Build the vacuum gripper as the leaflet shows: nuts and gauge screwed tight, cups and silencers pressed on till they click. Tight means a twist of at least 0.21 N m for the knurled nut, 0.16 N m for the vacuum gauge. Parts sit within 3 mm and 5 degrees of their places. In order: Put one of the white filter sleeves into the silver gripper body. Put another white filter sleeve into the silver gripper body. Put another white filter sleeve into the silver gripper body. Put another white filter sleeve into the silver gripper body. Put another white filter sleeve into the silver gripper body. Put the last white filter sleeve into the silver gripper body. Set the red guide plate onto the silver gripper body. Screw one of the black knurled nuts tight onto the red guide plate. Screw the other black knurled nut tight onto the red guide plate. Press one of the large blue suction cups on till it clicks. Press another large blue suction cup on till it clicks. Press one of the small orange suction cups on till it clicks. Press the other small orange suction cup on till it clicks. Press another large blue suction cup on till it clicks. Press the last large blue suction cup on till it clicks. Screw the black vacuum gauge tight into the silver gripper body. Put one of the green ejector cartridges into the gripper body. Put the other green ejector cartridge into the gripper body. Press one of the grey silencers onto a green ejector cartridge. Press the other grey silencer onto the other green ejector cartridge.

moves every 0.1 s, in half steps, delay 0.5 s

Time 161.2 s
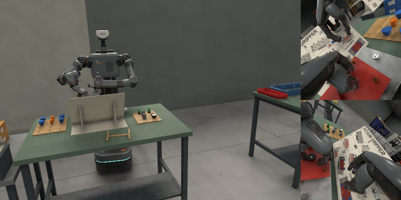C517 R357626676500600500593500462031t517523623i526571625m506571624r487540567e288594757 L372643706500600500503500600034t520480624i526430624m506430625r487460566e450609778

L474498512t502501500
R498500501 L456500500t502502500
R496502499 L445500503i499507500
L449500511i499508500
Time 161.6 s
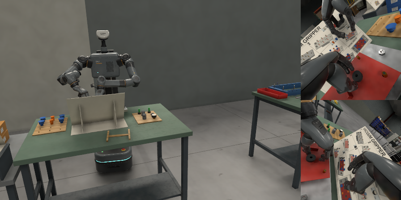C517 R358626676500600500593500463031t517523623i526571625m506571624r487540567e288594757 L378644708500600500503500600030t515476624i526430624m506430625r487460566e455610782

L460500512i499506499m500503499
L484500482i500501500m500508498e487488485
L509500452i500498500m500508498
R502500499 L522500462
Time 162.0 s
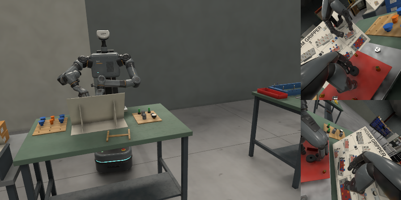C517 R358626676500600500593500463031t517523623i526571625m506571624r487540567e288594757 L375643710500600500502500600033t516476624i526424625m506430625r487460566e452611781

L524500491m500500501
L528500502m500499501
R504498501 L531500499
L533502491t496496499m500499500
